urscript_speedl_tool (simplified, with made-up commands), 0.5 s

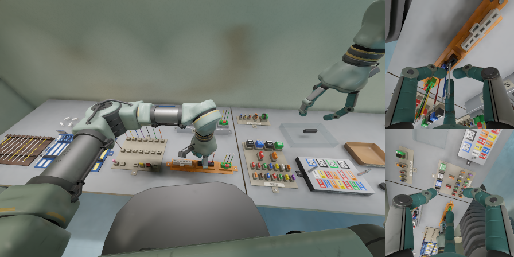R 389 278 328, 0 100 0, -28 0 -96, 58, tips 0 -37 146, 32 19 147, -32 18 147. L 43 491 275, 4 100 -1, -90 4 44, 14, tips 0 15 132, 13 -7 133, -13 -8 133. Base. Camera 567, 0 74 67, 100 0 0

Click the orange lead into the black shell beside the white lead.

right: speedl(in_tool([0.000, 0.000, 0.000, 0.00, 0.00, 0.00]), a=5)
right: rq_move(151)
right: set_thumb([0.000, 0.000, 0.000])
right: set_index([0.000, 0.000, 0.000])
right: set_middle([0.000, 0.000, 0.000])
left: speedl(in_tool([-0.021, 0.123, -0.101, -0.02, 0.01, 0.00]), a=5)
left: rq_move(230)
left: set_thumb([0.000, 0.000, 0.000])
left: set_index([0.000, 0.000, 0.000])
left: set_middle([0.000, 0.000, 0.000])
set_base([0.000, 0.000, 0.000])
